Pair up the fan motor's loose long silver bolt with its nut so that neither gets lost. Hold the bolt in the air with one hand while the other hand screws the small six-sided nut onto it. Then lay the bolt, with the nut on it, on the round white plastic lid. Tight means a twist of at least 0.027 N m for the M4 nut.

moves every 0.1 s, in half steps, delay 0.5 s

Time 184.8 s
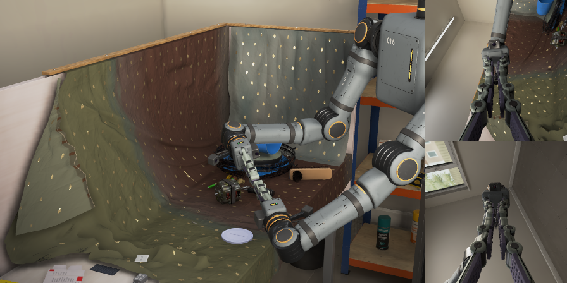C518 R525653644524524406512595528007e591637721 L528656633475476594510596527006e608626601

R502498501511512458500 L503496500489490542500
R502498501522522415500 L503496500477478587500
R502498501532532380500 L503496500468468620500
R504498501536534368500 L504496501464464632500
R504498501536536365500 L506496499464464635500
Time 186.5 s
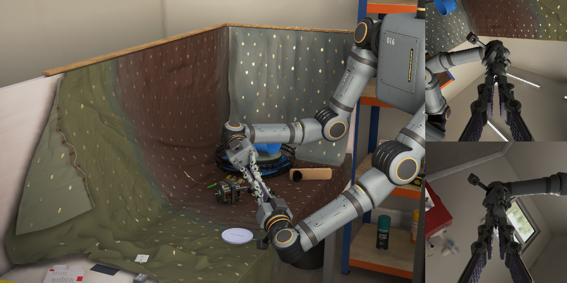C518 R525653644524525406570428499006e590637720 L528656633475475594417456466006e608626601

R502498501534536364500 L504496501464464638500
R503498500537536363500 L504496501464464635500
R503498500537536363500 L506496499464464635500
R503498500537536363500 L506496499464464635500
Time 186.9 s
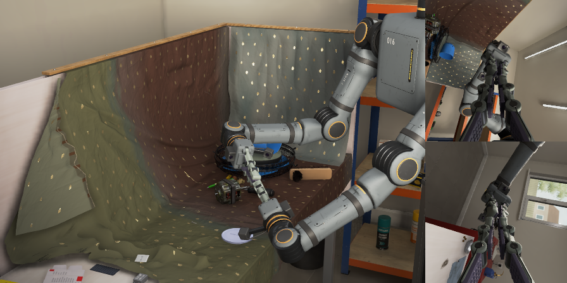C518 R526653644525525406498404473006e590637720 L528656633475475594480407470006e608626601

R503498500534536364500 L504498501464464638500
R502498501534538364500 L504496501464464638500
R502498501536538362500 L503496500464464638500
R502498501537536363500 L504496501463464637500
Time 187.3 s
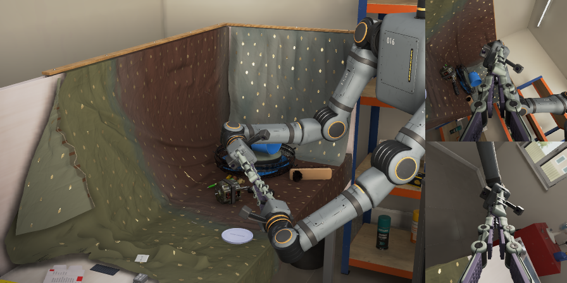C518 R525653644525525406427441465006e590637720 L528656633476475594555417493006e608626601

R503498500537536363500 L504496501463464637500
R503498500536536365500 L504496501463464637500
R503498500534536371500 L503496500466466629500
R502498501524526406500 L503498500476476594500
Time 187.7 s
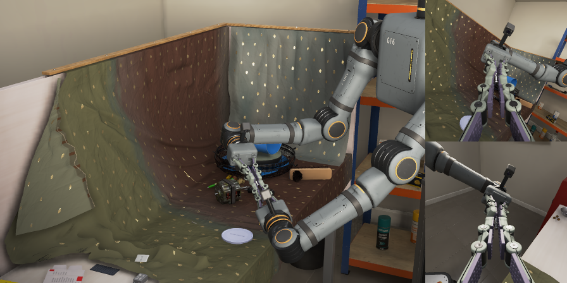C518 R525653644524524406404516479006e590637720 L528656633476476594596481520006e608626601

R502498501514514447510
R502498501506506479507 L504496501495494519500
hold
hold
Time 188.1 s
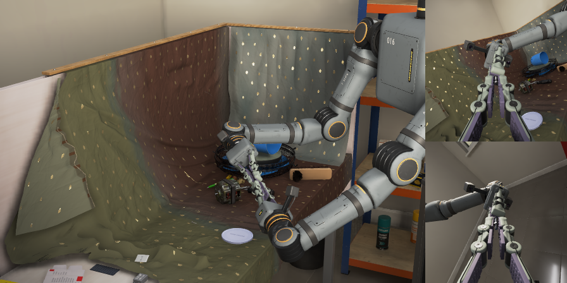C518 R526653644524524406441581506006e590637720 L528656633475476594576556534006e609626601

R504498501500500500500
hold
R503498500 L503498500
hold
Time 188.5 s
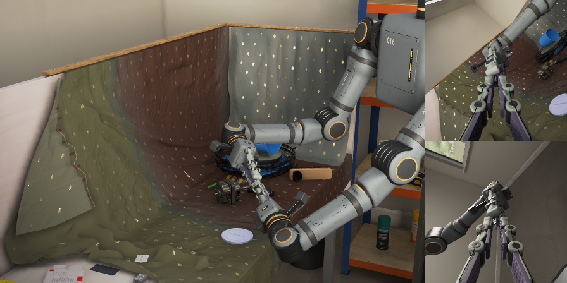C518 R525653644524525406462592515013e591637720 L528656633475476594559573534006e609626601

hold
hold
hold
R503498500489488542500 L504496501512512459500
R503498500477476587500 L504496501523524416500
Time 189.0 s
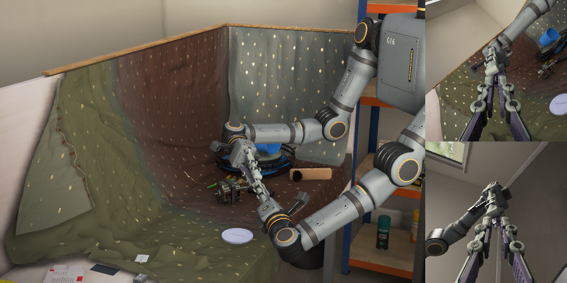C518 R526653644524525406463592515013e591637720 L528656633475476594559573535006e609626601

R502498501468468620500 L504496501532532380500
R502498501465464633500 L502496501534536368500
R502498501466464636500 L504496501535536367500
R503498500464464638500 L504496501536536365500
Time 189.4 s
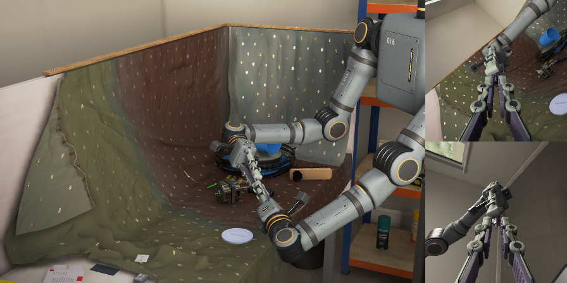C518 R526653644524525406459590513013e591637720 L529656633475476594562571535006e609626601

R503498500464464638500 L504496501536536365500
R503498500464464638500 L504496501534536364500
R503498500464464638500 L504496501536536365500
R503498500466462636500 L504496501534536364500
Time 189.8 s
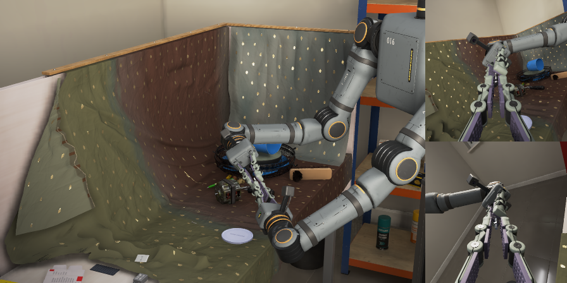C518 R525653644524525406410542488013e590637720 L528656633476476594596507527006e607625601

R503498500466462636500 L504496501537536363500
R502498501466462636500 L504496501537536363500
R502498501464464638500 L504496501537536363500
R502498501464464638500 L504496501534536364500
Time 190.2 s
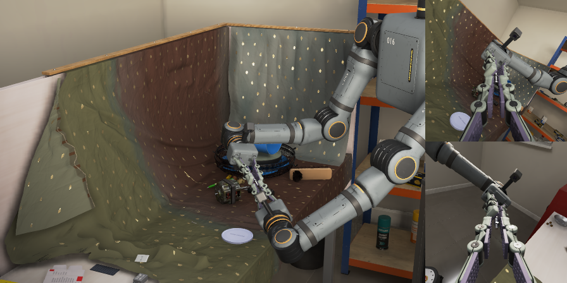C518 R526653644524525406412464468013e590637720 L528656633476476594575434502006e607625600

R503498500464464638500 L504496501534536364500
R503498500464464638500 L504496501534536364500
R503498500466464636500 L504496501537534363500
R503498500466464636500 L504496501537534363500
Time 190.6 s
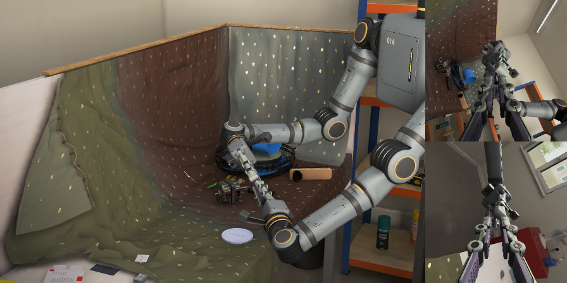C518 R525653644525525406471410468013e590637720 L528656633476475594506403476006e607625600

R502498501466462636500 L504496501537536363500
R503498500464462638500 L504496501536536365500
R502498501464462638500 L503496500536536365500
R503498500464464638500 L504498501534536364500
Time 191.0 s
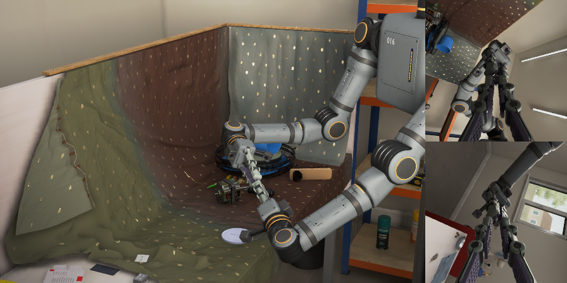C518 R525653644524525406548413489013e590637720 L528656633476475594433434465006e608625601

R503498500464464638500 L504498501536536362500
R503498500464464638500 L504496501536536362500
R503498500463464637500 L504496501537534363500
R502498501464464635500 L503496500536534365500
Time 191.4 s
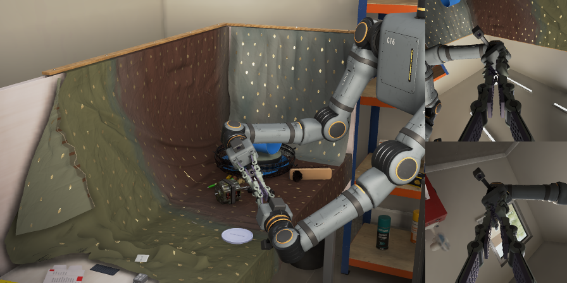C518 R525653644524526406595472517013e590637720 L528656633475475594403507476006e608626601

R502498501466464636500 L503496500536536365500
R502496501468466630487 L503496500534534371500
R503498500475474595500 L504496501524526406500
R503498500485486554500 L504496501514514447500
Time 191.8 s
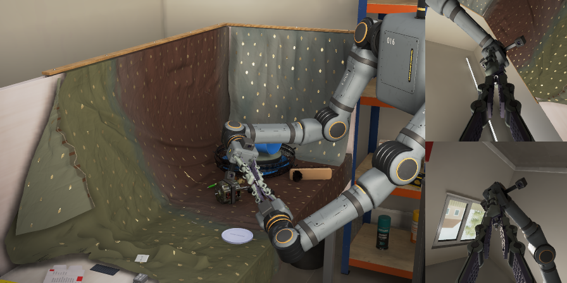C518 R526653644524525406580550533013e591637720 L528656633475476594435576502006e608626601

hold
hold
hold
hold
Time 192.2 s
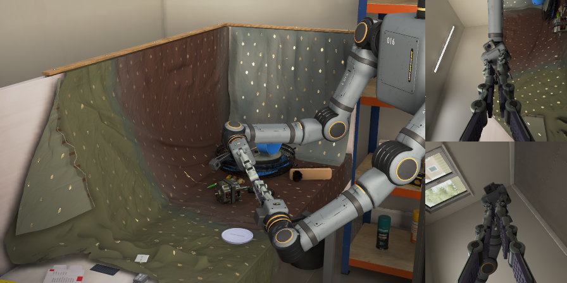C518 R525653644524525406520593530008e590637720 L528656633475476594502597525006e608626601

hold
hold
R503498500511510458500 L504496501489488542500
R503498500522522415500 L504496501478478585500
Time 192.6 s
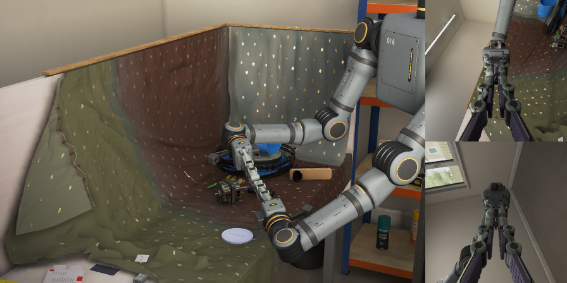C518 R525653644524524406511596527006e591637720 L528656633475476594511595528006e608626601

R503498500532532380500 L504496501468468620500
R503498500536534368500 L504496501464466632500
R503498500536536365500 L504496501464464635500
R503498500537536363500 L504496501466464636500
R503498500537536363500 L504498501466464636500
R503498500536536362500 L503496502466464636500
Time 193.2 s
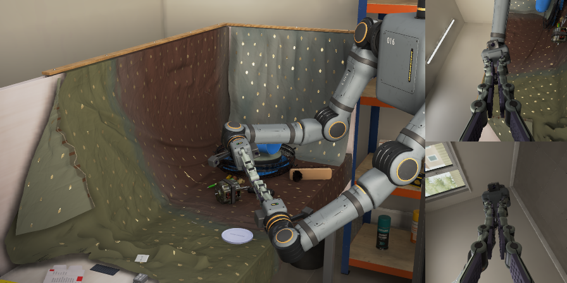C518 R525653644524524406538587532006e591637720 L528656633475476594484596521006e608626601

R502498501534536364500 L503496502463464637500
R503498500534538364500 L504496501463464637500
R503498500536536365500 L504496501463464637500
R503498500537536363500 L504496501463464637500
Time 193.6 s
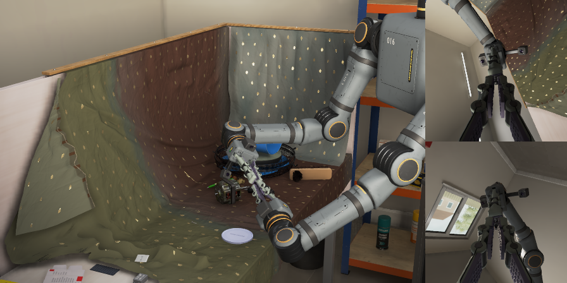C518 R526653644524525406591528531006e590637720 L529656633475475594420559494006e608626601

R503498500536536362500 L504496501463466637500
R503498500536536362500 L503496500463466637500
R503498500536538362500 L504496501464466638500
R503498500537536363500 L504496501466464636500
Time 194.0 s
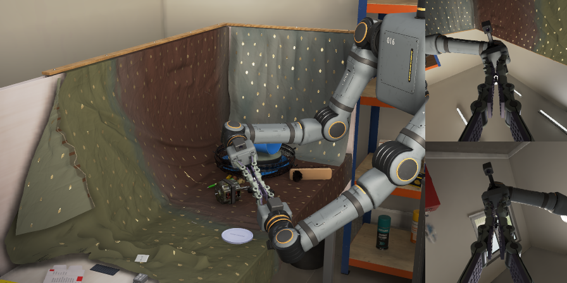C518 R526653644524525406587451509006e590637720 L528656633475475594406484471006e608626601

R503498500536536365500 L504496501466464636500
R503498500536536365500 L504496501466464636500
R503500500534536364500 L504496501463464637500
R502500501536536362500 L504496501463464637500
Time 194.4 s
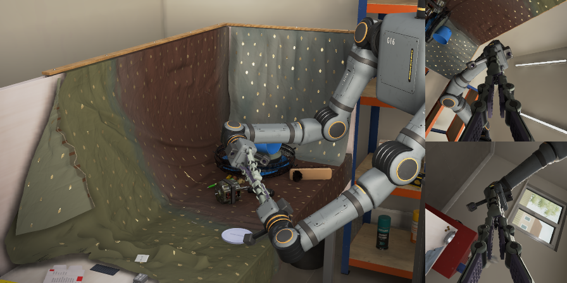C518 R526653644525525406527405482006e590637720 L528656633476475594452419466006e607625601

R502500501536536362500 L504496501463464637500
R503498500537536363500 L504496501464464638500
R503498500537538363500 L504496501464464638500
R503498500537538363500 L504496501466464636500
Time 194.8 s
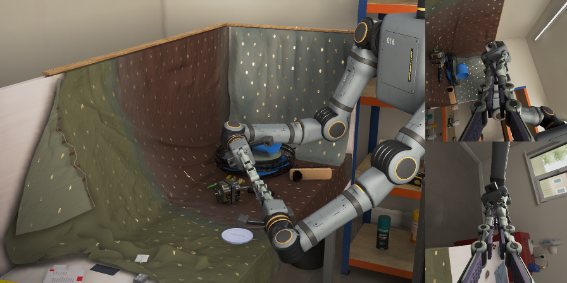C518 R526653644525525406451420466006e590637720 L528656633476475594529406482006e607625600

R503498500537538363500 L503496500466464636500
R502498501534536364500 L503496500466464636500
R502498501534536364500 L503496500463464637500
R502500501534534371500 L503496500465466631500
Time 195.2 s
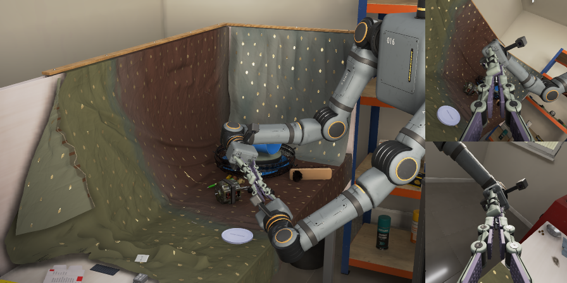C518 R526653644525524406405486471006e590637720 L529656633476476594587452510006e608626601

R503498500526524406500 L504496501475474595500
R503498500514514447510
R503498500506506479507
hold
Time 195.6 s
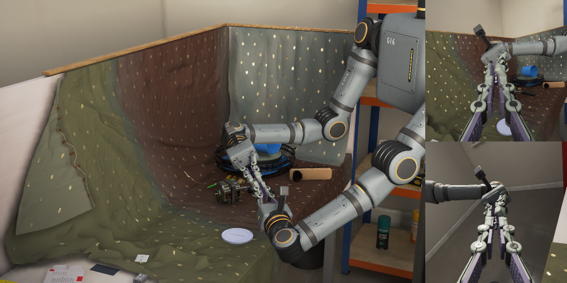C518 R526653644524524406421561496006e590637720 L529656633476475594591529531006e608625601

hold
hold
hold
hold
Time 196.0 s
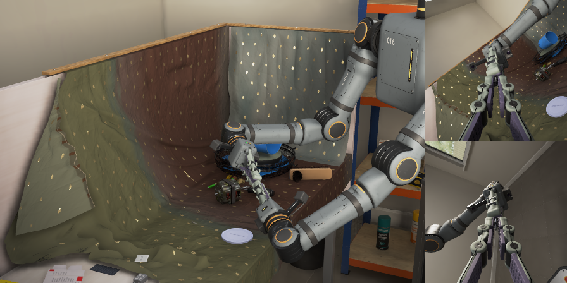C518 R526653644524524406461591514011e590637720 L529656633475476594560573534006e608626601

R503498500489488542500 L504498501511512458500
R503498500477476587500 L503498500522522415500
R502498501468468620500 L503496500532532380500
R502498501465464633500 L503496500534534368500
R502498501464464635500 L504496501535536367500
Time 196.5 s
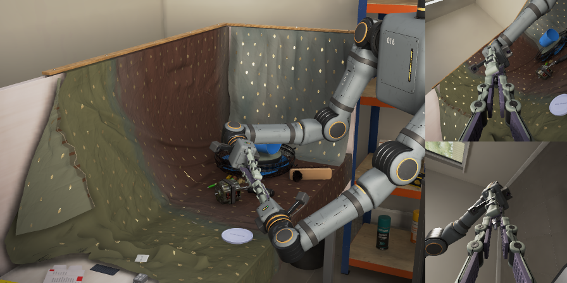C518 R526653644524525406462592515014e591637720 L529656633475476594559573534006e608626601

R503498500464464638500 L504496501536536365500
R503498500464464638500 L504496501536536365500
R503498500464464638500 L504496501536536365500
R503498500464464638500 L504496501536536365500
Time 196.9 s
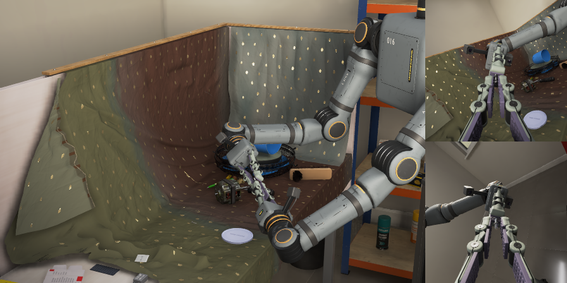C518 R525653644524524406419559494013e590637720 L528656633476476594592526531006e608625601

R504498501466464636500 L506496502536536362500
R503498500466464636500 L504496501536536362500
R502498501466462636500 L504496501536536362500
R502498501464462638500 L504496501536536365500
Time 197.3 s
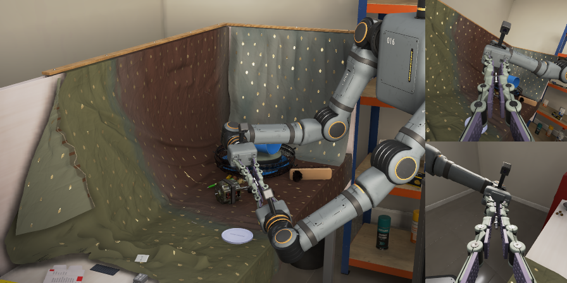C518 R525653644524525406406483471013e590637720 L528656633476475594586450509006e607625600

R502498501464462638500 L504496501536536365500
R503498500464464638500 L504496501536536365500
R503498500464464638500 L504496501537536363500
R503498500464464638500 L504496501536536362500
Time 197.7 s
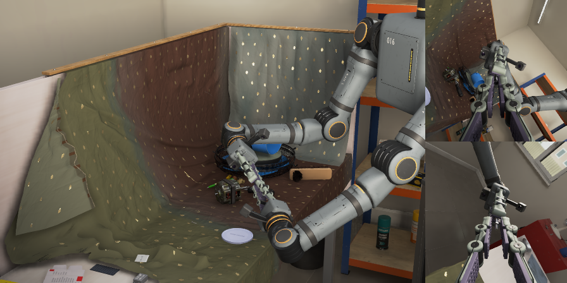C518 R526653644524525406452419466013e590637720 L528656633476475594525405482006e607625601

R503498500466464636500 L504496501536536362500
R503498500466464636500 L504496501534536364500
R503498500466464636500 L504498501536534365500
R502496501464462638500 L504498501536534365500
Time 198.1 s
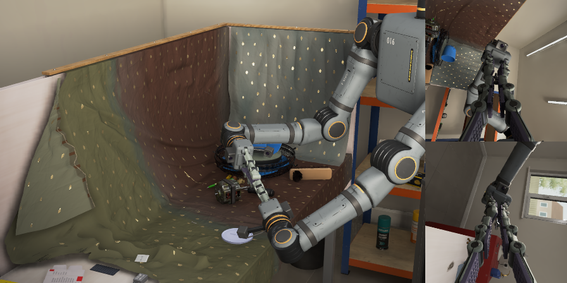C518 R526653644524525406530406482013e590637720 L528656633476475594449421466006e607625600

R502496501464462638500 L504498501537534363500
R502496501464464638500 L503496500537536363500
R503498500463464637500 L503496500536536362500
R503498500463464637500 L503496500534536364500
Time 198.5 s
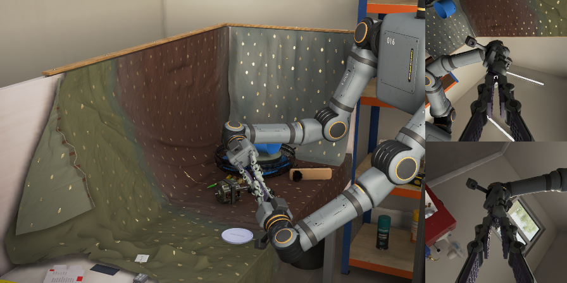C518 R526653644524526406588454510013e591637720 L528656633476475594405487472006e608626601

R503498500466464636500 L504496501534536364500
R503498500464464638500 L504496501536536365500
R503498500468466630487 L504496501534534371500
R503498500475474595500 L504496501526524406500
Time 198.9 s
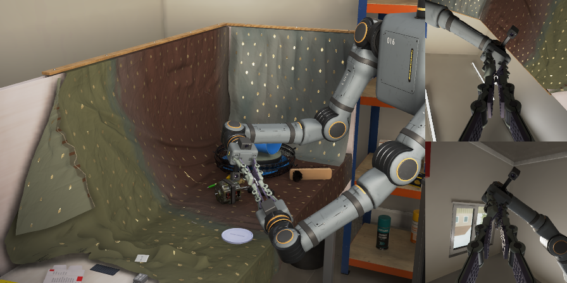C518 R525653644524525406590531531013e591637720 L528656633475475594422562496006e608626601

R502498501486486553500 L503496502514514447500
R502498501494494521500
hold
hold
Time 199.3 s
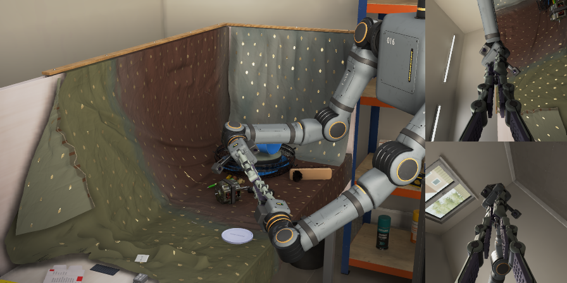C518 R526653644524525406534588532013e591637720 L529656633475476594487597522006e608626601

hold
hold
hold
R503498500511512458500 L504496501489488542500
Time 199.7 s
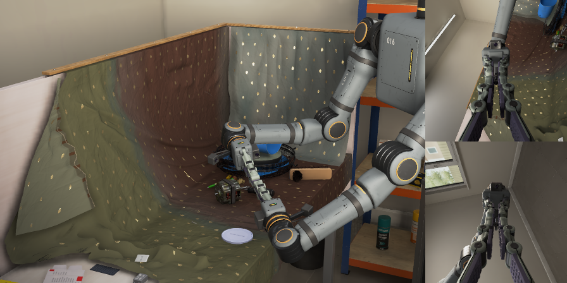C518 R525653644524524406511596528007e590637720 L528656633475476594512595528006e608626601

R503498500522524415500 L504496501478478585500
R503498500532532380500 L504496501468468620500
R503498500536536368500 L504496501464466632500
R503498500536536365500 L503496500464464635500
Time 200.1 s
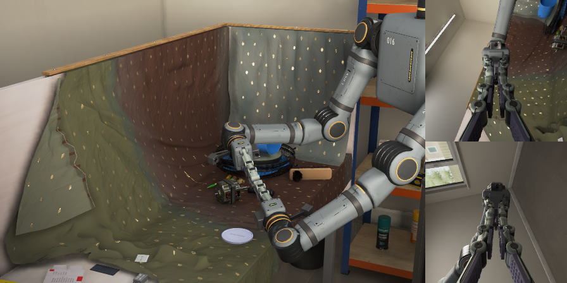C518 R525653644524524406511596528007e590637720 L528656633475476594511595528006e608626601

R503498500536536362500 L503498500466464636500
R503500500536536362500 L504498501466464636500
R503498500536536362500 L504496501464464638500
R503498500534536364500 L504496501463464637500
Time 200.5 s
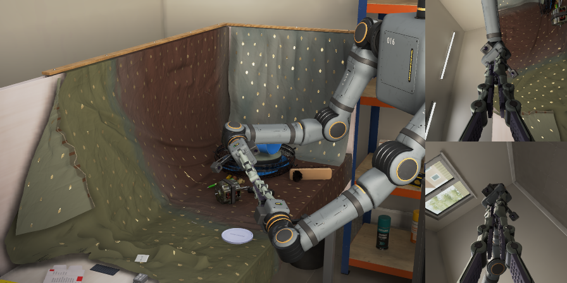C518 R525653644524525406562570534007e591637720 L528656633475476594457589512006e609626601

R503498500534536364500 L504496501463464637500
R503498500534536364500 L504496501463464637500
R503498500536536362500 L504496501463464637500
R503498500537536363500 L504496501464466638500
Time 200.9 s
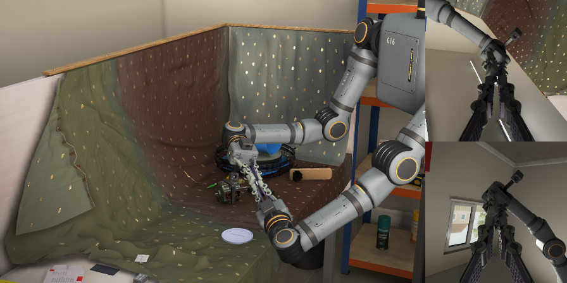C518 R525653644524525406597499524007e591637720 L528656633475475594407534484006e608626601

R503498500537536363500 L504496501466466636500
R503498500534536364500 L504496501466466636500
R502498501534536364500 L504496501464464635500
R502498501536536362500 L504496501463464637500
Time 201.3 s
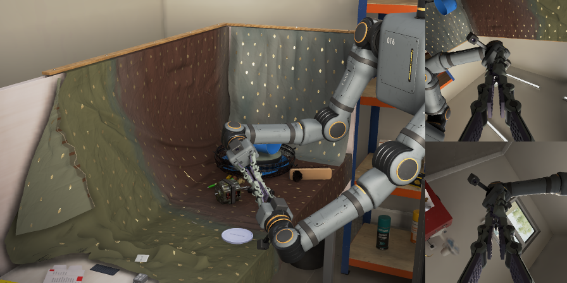C518 R526653644524525406570428499007e590637720 L528656633475475594417456466006e608626601

R503498500536536362500 L504496501463464637500
R503498500537536363500 L504496501464464638500
R503498500536538365500 L504498501464464638500
R503498500536536365500 L504498501464464638500
